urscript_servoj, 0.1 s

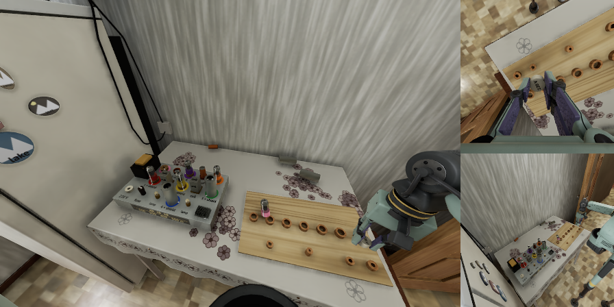R joints 102 102 -72 122 -71 99 -137, 524 -242 143, 0 -1 -100, 33 94 -1, 25. Torso joints 570. Base. Head 20 38. Camera 237 30 563, 74 27 -62, 34 -94 0
servoj([1.7798, 1.7770, -1.2548, 2.1296, -1.2365, 1.7249, -2.3948])
rq_move(201)
set_torso([0.570])
set_base([0.000, 0.000, 0.0000])
set_head([0.3502, 0.6628])

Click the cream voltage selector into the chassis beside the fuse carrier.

servoj([1.7284, 1.8059, -1.1825, 2.1945, -1.1503, 1.7379, -2.3447])
rq_move(222)
set_base([0.000, 0.000, -0.0001])
